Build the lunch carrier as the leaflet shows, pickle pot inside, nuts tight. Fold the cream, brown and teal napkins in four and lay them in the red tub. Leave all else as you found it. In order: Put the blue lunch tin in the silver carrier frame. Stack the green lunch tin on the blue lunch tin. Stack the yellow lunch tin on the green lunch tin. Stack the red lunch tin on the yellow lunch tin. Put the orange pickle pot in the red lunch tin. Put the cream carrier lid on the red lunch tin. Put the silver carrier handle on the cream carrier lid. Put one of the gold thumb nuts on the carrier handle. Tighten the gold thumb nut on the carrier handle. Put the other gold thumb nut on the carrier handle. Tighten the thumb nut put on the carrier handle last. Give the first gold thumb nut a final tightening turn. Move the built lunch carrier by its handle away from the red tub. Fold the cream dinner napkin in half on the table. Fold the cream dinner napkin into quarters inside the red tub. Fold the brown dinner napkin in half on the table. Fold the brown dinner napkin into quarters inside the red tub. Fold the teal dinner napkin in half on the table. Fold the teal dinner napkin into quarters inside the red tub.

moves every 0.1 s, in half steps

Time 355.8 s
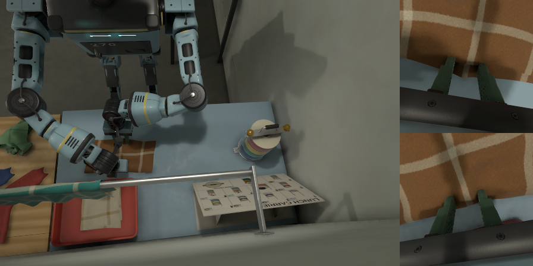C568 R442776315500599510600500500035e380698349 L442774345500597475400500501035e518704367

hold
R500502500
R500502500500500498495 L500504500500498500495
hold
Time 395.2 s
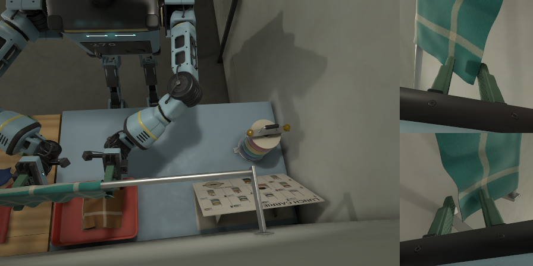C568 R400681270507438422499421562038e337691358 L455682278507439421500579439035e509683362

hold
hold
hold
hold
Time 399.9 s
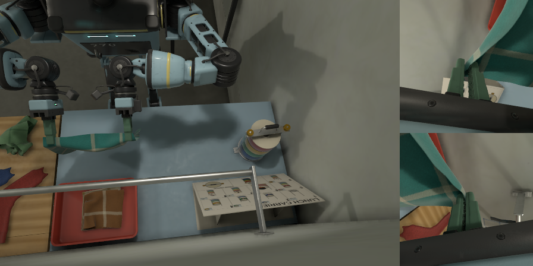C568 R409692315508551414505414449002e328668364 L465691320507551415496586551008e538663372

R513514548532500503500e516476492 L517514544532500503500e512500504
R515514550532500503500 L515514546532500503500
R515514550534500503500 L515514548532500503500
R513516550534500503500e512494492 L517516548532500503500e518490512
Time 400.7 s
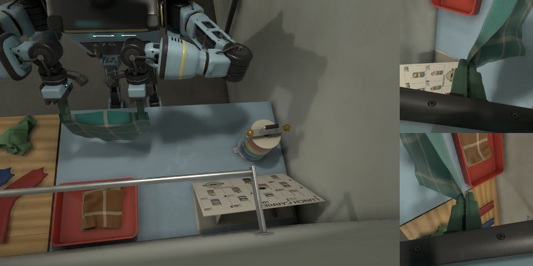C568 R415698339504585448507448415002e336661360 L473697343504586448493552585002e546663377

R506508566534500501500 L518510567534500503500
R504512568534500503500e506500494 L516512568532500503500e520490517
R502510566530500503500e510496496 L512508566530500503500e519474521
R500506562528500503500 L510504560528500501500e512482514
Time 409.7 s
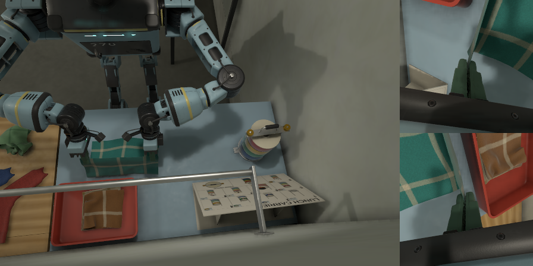C568 R418748315503588453507453412002e341690356 L479747319503589454494546588002e549690377

R497538542486502500500 L499538540486500500500
R497538540486502500500 L499538538486500498500
R497538538486502500500 L499536538486500498500e506522508
R497536538486500500500 L499534536486500498500
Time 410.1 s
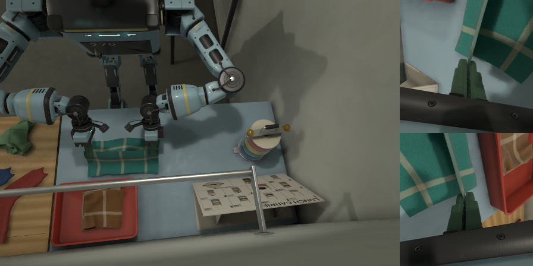C568 R417758325503582443505443418002e339697358 L479757329504582443495557582002e551696379

R499532536488500500500 L499532534488500500500
R499532534488500500500 L499532534488502500500
R499532534488500500500 L499530534490500500500
R497530534490502500500 L499528534490500500500
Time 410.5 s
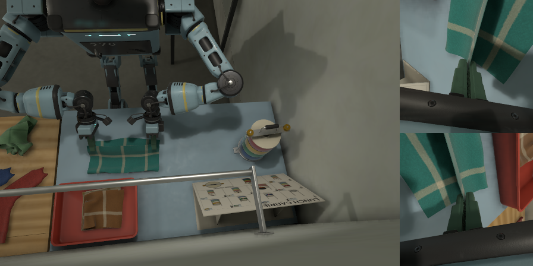C568 R417764332504577436505436423002e340704359 L478763335503577436496564577002e551702382

R497526530492502500500 L497524530490500500500
R497522526492500500500e508518502 L499522526492500498500
R497518520494500500500 L499518520
R500510512496500500500 L500512514496500500500
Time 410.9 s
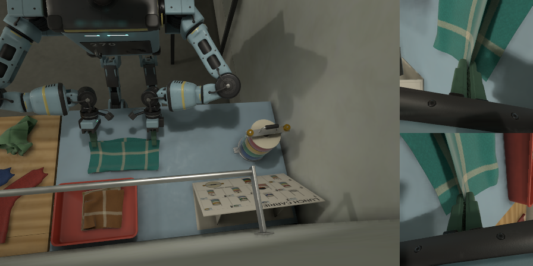C568 R416769339504572431504431428002e341709360 L478768342504573432496569573002e551708383

R500506506 L500506506
hold
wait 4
L502500500
hold
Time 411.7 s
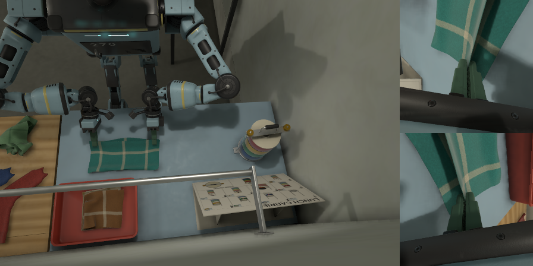C568 R416770340504572431504431428002e341709360 L478769343504572431496570572002e551709384

hold
hold
R500500500500500502518 L500500500500500500518
hold
hold
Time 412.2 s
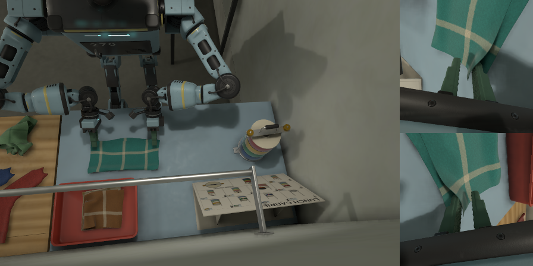C568 R416770340504572431504431428017e342709360 L478769343504572431496570572019e551709384

hold
R500496504 L500496504502500500500
R500490510504500500500 L500490510506500500500
R500480516510500500500 L500480516510500500500e502482494
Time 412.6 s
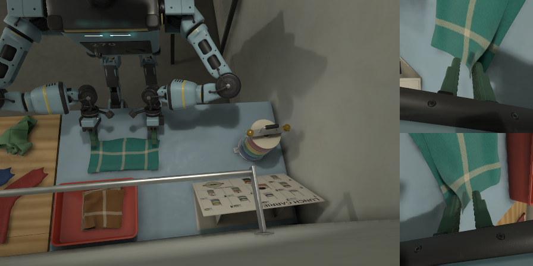C568 R416769341504574432505432426020e342709360 L478768344504574433496567574020e551708384

R500472518514498500500 L497472522514498500500e502476492
R502468514518494500503 L497468524518496502503e504476494
R502466508522492501500 L495466524522492505500e500476492
R504466498526488503503 L495468522524488505500
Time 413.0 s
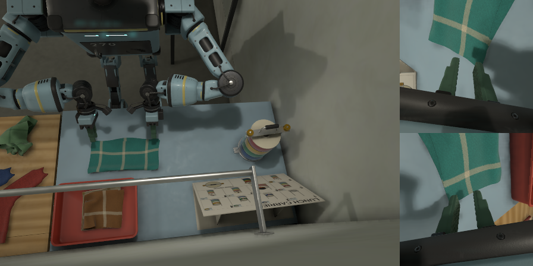C568 R416761344506583444509444418026e339703359 L477760349504583444491556582023e552703382

R506468488526484503500 L492468518526486507500
R508472482526482503500 L492474516526484507505
R513476480524478503500 L488476514522482507500
R515480476522476503506 L486482512518480508503
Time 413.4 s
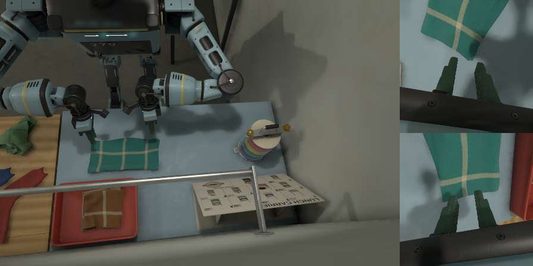C568 R418756340511592462523460411031e337694359 L475755353506592460477540589031e550700380

R517486474518474502500 L482488510514476510500
R523492473514472502500 L480494505510474510503
R525496471512470504500 L476498503508472510500
R525496469510468504505e522482487 L476498503508470510503
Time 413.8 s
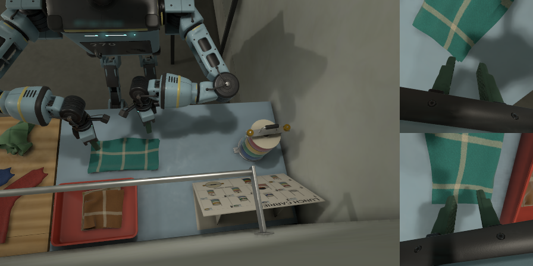C568 R423754333514596475543471415037e339690357 L470753354505595469456531585037e546702377

R525498469510468502500e524484487 L476498503506470510500
R525498471510468502503 L478498503506472510503
R523498471510468504500 L476500503506472510500
R525496471510468504503 L476498503506470510503
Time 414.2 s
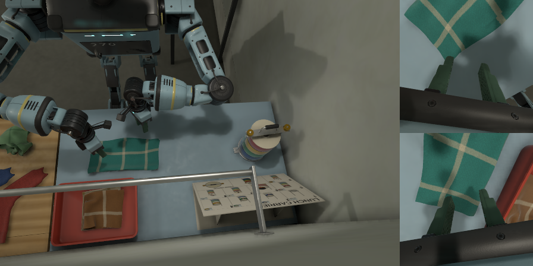C568 R428754327516597485561478424040e345688354 L466753355504596473439524576040e541705376

R525498471510470504500 L476498503506470510500e480508491
R523500471508468504500 L476500501506472510500
R523502475508468504500 L476502499504472510500
R525504481508468504504 L476506495502470510504
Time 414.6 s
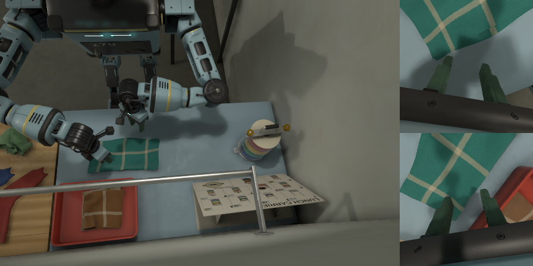C568 R434754321515599497580486442047e353688351 L460753355502598478420515558047e536707374

R524508485506468504500 L474508489500468510500
R524510489504468504500 L474510485500468510500
R524512491504468506500 L476512485498470508500
R524514491504468506503e548500491 L476514483498470508503
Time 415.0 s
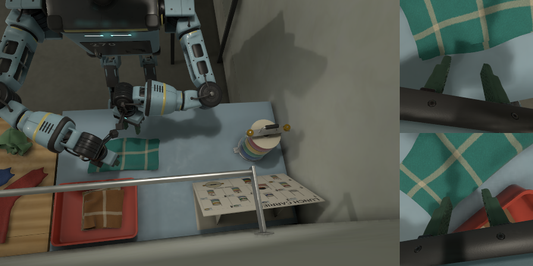C568 R439756318511599504592492463050e363690349 L454755352501597478408509537050e531712373

R524514491504468506500 L476514483498468508500
R524514491504468506500 L476514481498468508500
R524516493504468506500 L476516483498468508500
R522520495502468506500 L478522483498470508500
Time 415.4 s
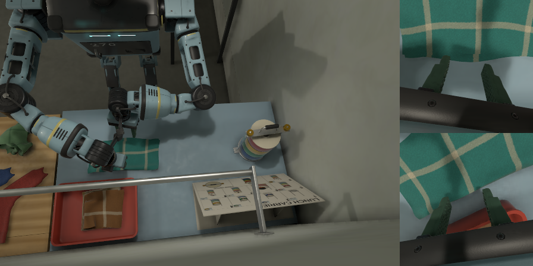C568 R444760316504599509599497486050e374691348 L449759348500597477401504513050e526716373

R520524497502470504500 L480524483498472506500
R514526498502476504503 L484526488498476506503e484512502
R510524500500482502500 L488522490498482504500
R506516500498490500500 L494516494500490502500
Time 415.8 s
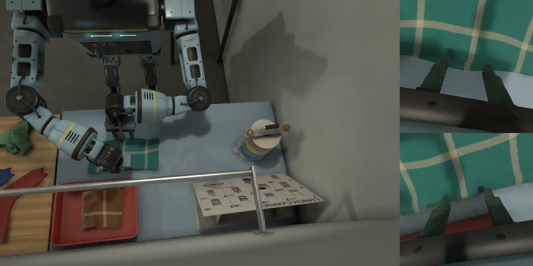C568 R447764316500599511600500502053e382694348 L446764345501597476400500498053e522719374

R502506500500496500500 L498508498500496500500
hold
hold
hold
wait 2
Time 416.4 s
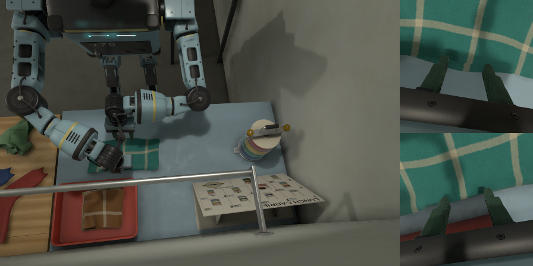C568 R447765316500599511600500504053e382694348 L446765345501597476400500496053e521720374

R498516500 L498512502
R498532500 L498526504
R496540502 L498536504
R496538502e504512504 L500536502
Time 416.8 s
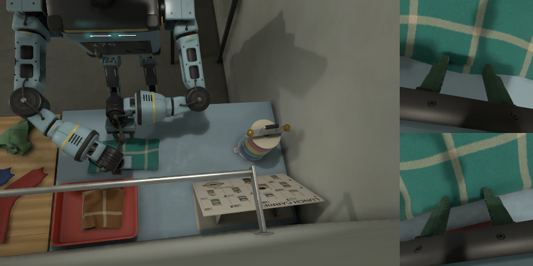C568 R447771316500599511600500504053e383697349 L446769346501597476400500496053e521722375

R496530502e504508502 L500526502
R500518500498500500497 L500516502
R500512500498500500509 L500512502
R500506500500500500500 L500508500
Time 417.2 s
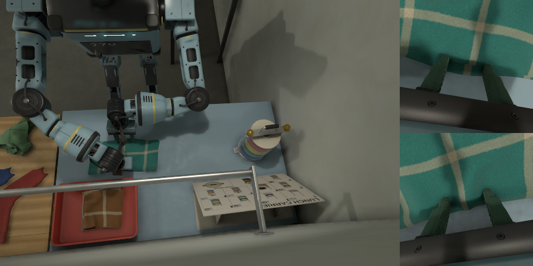C568 R447775317500600510600500504052e383699349 L446774346501597476400500496053e521724376

R500506500
L500504500500500500497
hold
L502504500
hold
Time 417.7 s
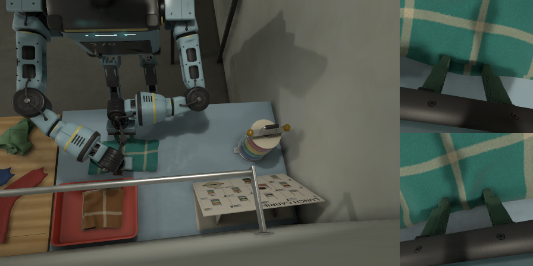C568 R447776317499599510600500504052e384699349 L445774346501597475400500496050e521724376

hold
R500504500500500500494 L502504500502500500496
hold
R500504500
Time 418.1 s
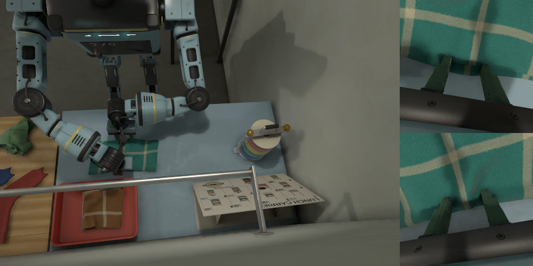C568 R447776317499600510600501504046e384699349 L446774346500597476400500496046e521724376

hold
R500504500500500498495 L500504500500500500495
hold
hold
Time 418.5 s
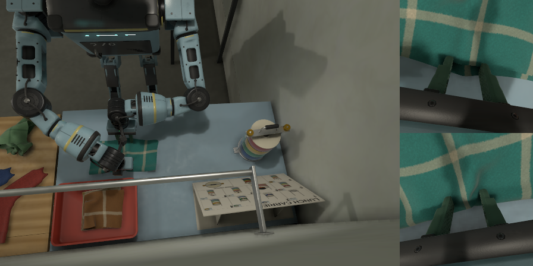C568 R447776317499600510600500504041e384699349 L446774346500597476400500496041e521724377

R500504500502500500495 L500504500500500498495
hold
hold
hold
R500504500500500498495 L502504500500500500495
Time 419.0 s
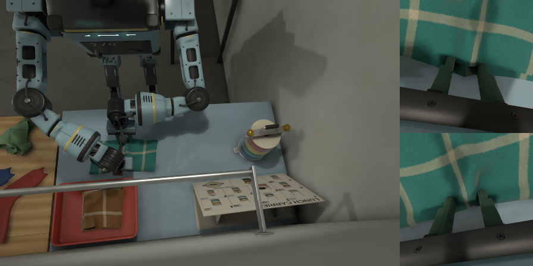C568 R447776317499599510600501504036e384699349 L445774346501597476400500496036e521724376

hold
hold
hold
R500504500500500500494 L500504500502500500495
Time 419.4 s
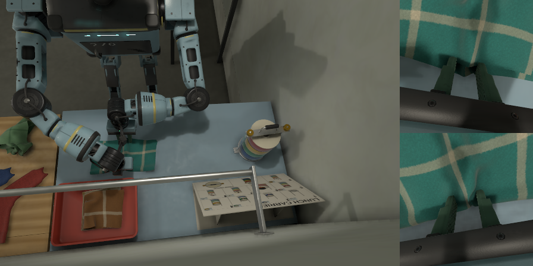C568 R447776317500600510600500504026e384699349 L446774346501597475400500497026e521724376

hold
hold
hold
R500504500502500500495 L502504500500500500495
hold
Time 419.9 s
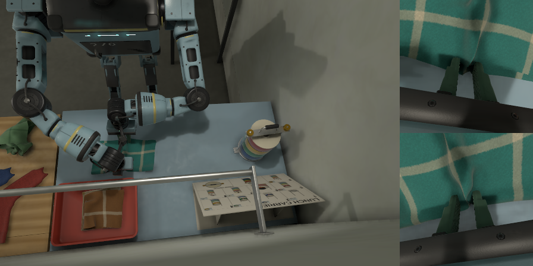C568 R447776317499599510600500504021e384699349 L446774346501597476400500497021e521724376

hold
L500504500
R500504500500502500495 L500504500500500500495
hold
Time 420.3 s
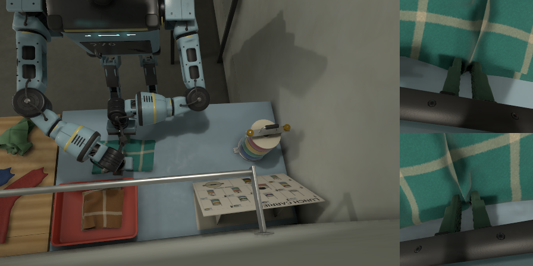C568 R447776317499599510600500504017e384699349 L446774346500597475400500497016e521724377

hold
hold
R498504500500500500492 L500504500500500498492
R498504500500500500492 L500504500500500498492
R500504500500500500495
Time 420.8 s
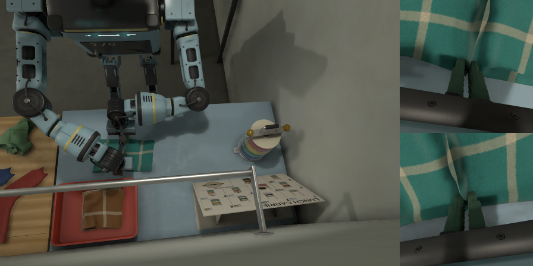C568 R447776317499599510600500504008e384699349 L446774346501597475400500497008e521724376

hold
hold
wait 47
R500496500 L500496500
R500484500 L500486500
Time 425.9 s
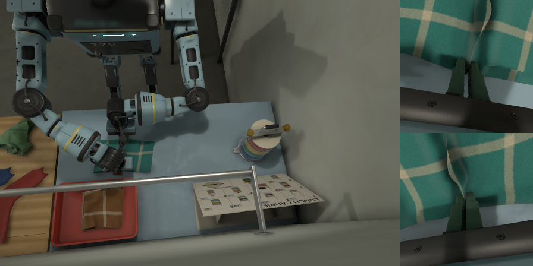C568 R447775317499599510600500504003e384699349 L446773346501597475400501497007e521724376

R500470500 L500474500502500502495
R500460502 L498464500
R500456502 L498458500500500500500
R500454502 L498456500
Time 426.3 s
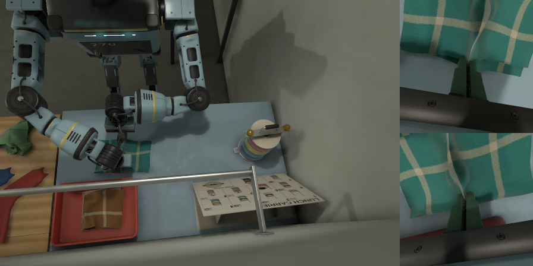C568 R447766317499600510600500504003e382695349 L445765346501597476400500497002e521721375

R498448502502500500500 L498452500e496474486
R496444504 L498446500502502500500
R496442504502502500500 L498442500e496464482
R494444506504506500500e486466496 L498442502502504500500e499448476
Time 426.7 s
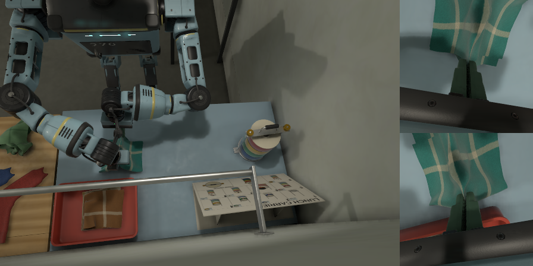C568 R446754318500599511600500503003e379689348 L445753346500597477400500498002e520715372

R490442504504510498500 L498442502504508498500e503436474
R488442504504512496500 L500444502504512496500e503434478
R484444504504516496500 L500444500504516496500e502442484
R484448506504518496500 L502448500504518496500e504446486
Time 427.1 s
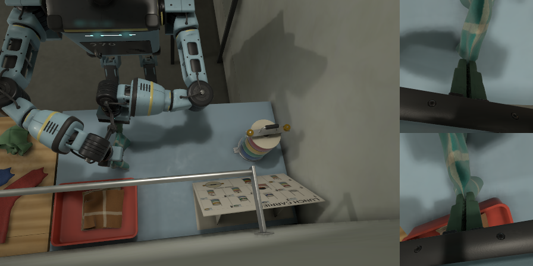C568 R443741318504599514600498492003e374682347 L445741346501598479400502508002e521702367

R486458504504514498500 L502458500504516498500e504452490
R490470502502510498500 L500470502502512498500e502462494
R496484500 L500484500
R498498500500502500500
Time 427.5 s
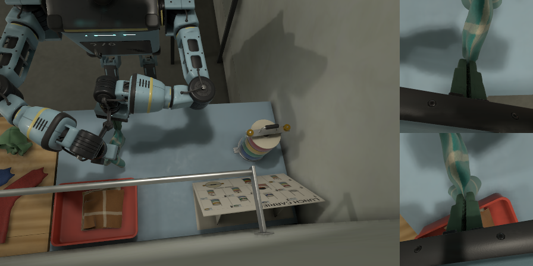C568 R441736319506599515599496485003e370679347 L445735347500598480401503515002e521693365

R500502500
hold
hold
hold
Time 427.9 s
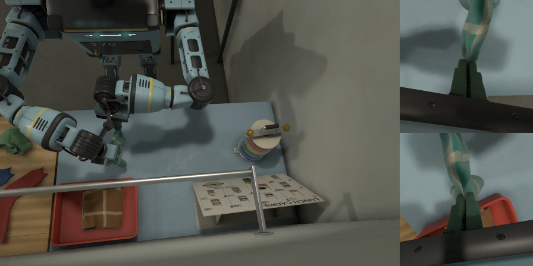C568 R441736319506599515599497485003e370679347 L445735346500598480401503515002e521694365

hold
hold
hold
hold
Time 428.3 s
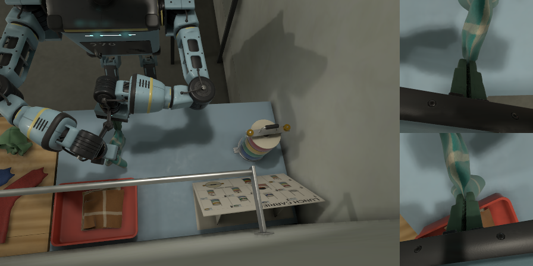C568 R441736319506599515599497485003e370679347 L445735346500598480401503515002e521694365

hold
hold
hold
hold
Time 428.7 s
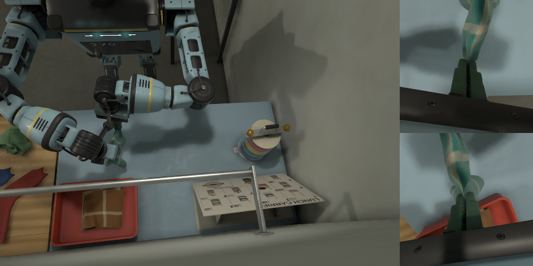C568 R441736319506599515599497485003e370679347 L445735346500598480401503515002e521694365

hold
hold
hold
hold
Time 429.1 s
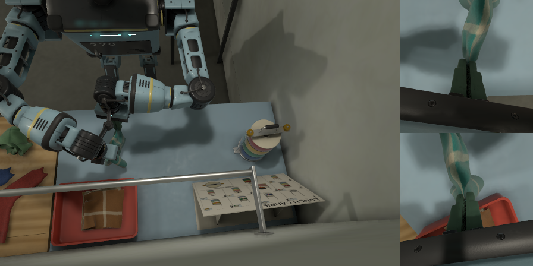C568 R441736319506599515599497485003e370679347 L445735346500598480401503515002e521694365

hold
hold
hold
hold
R498496500500506498500 L502496498500506498500
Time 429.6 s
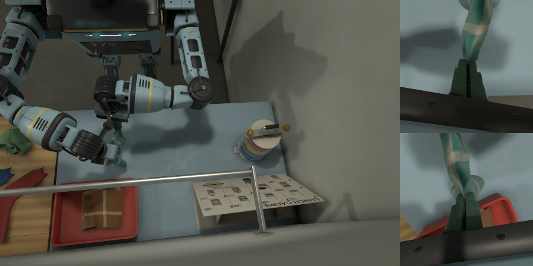C568 R441736319506599514599496485003e370679347 L445735346501598480401504515002e521694365

R494492502498512496500 L502492494498512496500
R488488502498518492500 L502488490496518492500
R484486502496524490500 L502486488496524490500
R480484501496528488500 L502484484496528488500
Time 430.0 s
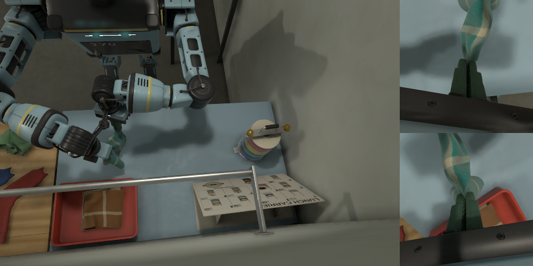C568 R439733319514598511595490470003e364679348 L446733344503597478405510530002e521691365

R480482501496530488500 L504482484494530488500
R480482499496530488500 L504482484494530488500
R480482499494530488500 L504482484494530488500
R480482499494530488500 L502480482494530488500
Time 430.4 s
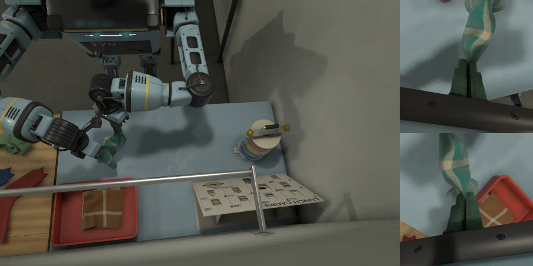C568 R434729319525597502584480450003e352679351 L447728340507596473416520550002e520686364

R480480501496530490500 L502480482496530488500
R478480501496530490500e458488517 L502482484496530488500
R478482499494530488500 L504482484494530490500
R478482499494530488500 L504480482494530490500
